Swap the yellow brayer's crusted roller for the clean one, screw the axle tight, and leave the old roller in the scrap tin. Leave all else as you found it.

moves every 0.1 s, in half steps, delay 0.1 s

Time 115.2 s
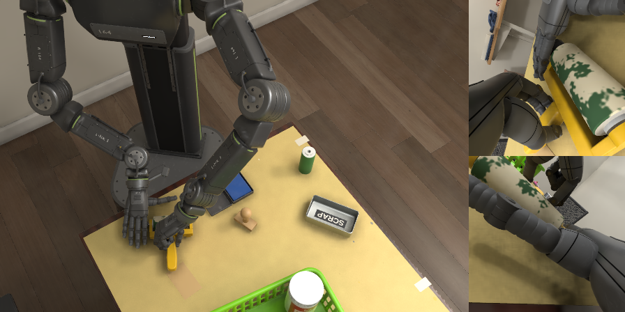C558 R437846404500593462505462407080t602501526i522620581m504629586r485621582l467603572e374786476 L459833385507592462599499515016t513476604i520448605m505447605r492464547l481465543e517736433

R495504538i500506492
R496486524i501499503
R499462508i503489516
R499436521i504486519
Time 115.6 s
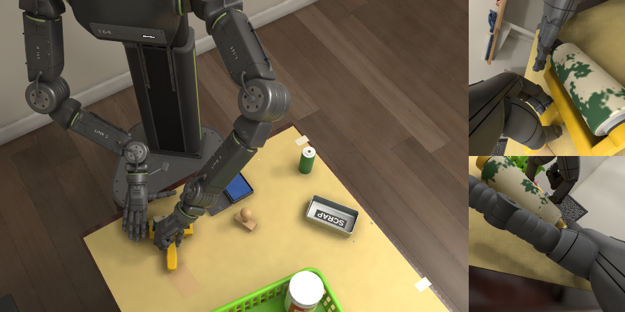C558 R437845408500593463505463407080t602501526i522628570m504629586r485621582l467603572e372787478 L459833385507592462599499515016t513476604i520448605m505447605r492464547l481465543e517736433

R496414549i503484517e454496509
R492404579i500495505e447506533
R491404590i498503497e457518555
R493428570i498507493e473520553
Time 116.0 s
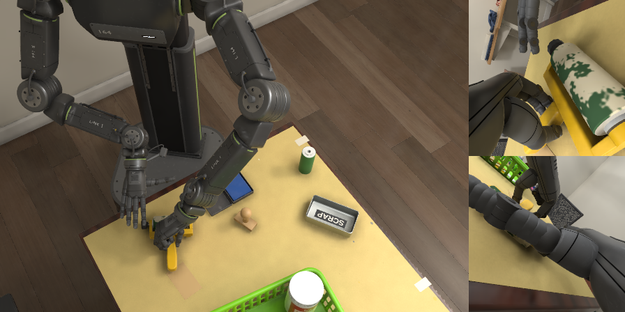C558 R436833415500593463505463407080t602501526i525614588m504629586r485621582l467603572e366787479 L459833385507592462599499515016t513476604i520448605m505447605r492464547l481465543e517736433

R496456542e488514539
Re497508518
Ri499501499
hold
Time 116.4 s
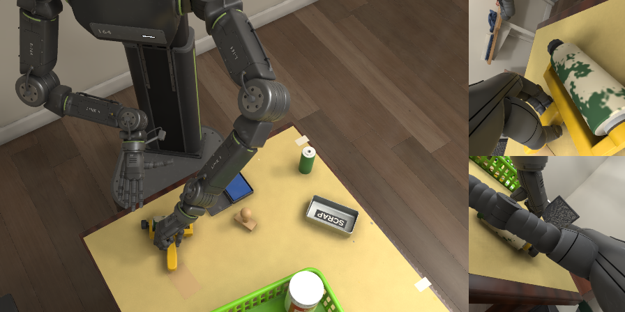C558 R435826422500593463505463407080t602501526i523620582m504629586r485621582l467603572e363789486 L459833385507592462599499515016t513476604i520448605m505447605r492464547l481465543e517736433

hold
R498500501
Rt497495513i498496504m500496505r500499501
Rt484488539i495487513m499463520r500484513l501494506
Rt463484558i492476519m500423508r503440516l505467516
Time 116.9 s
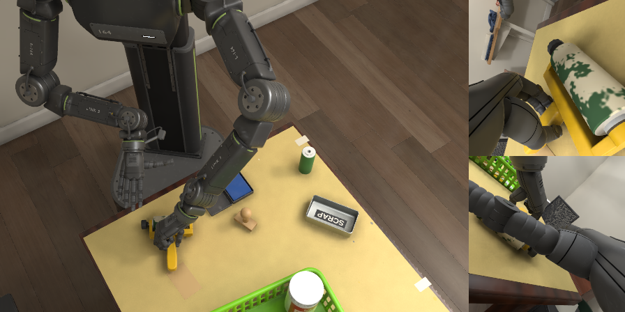C558 R435826422500593463505463407080t602500529i522620582m504628586r485621582l467603572e363789486 L459833385507592462599499515016t513476604i520448605m505447605r492464547l481465543e517736433

Rt439489559i493473518m501416477r506417488l513437502
Rt425500542i495480511m502444457r506432463l514438474
Rr504468457l505461465
Rl504489474
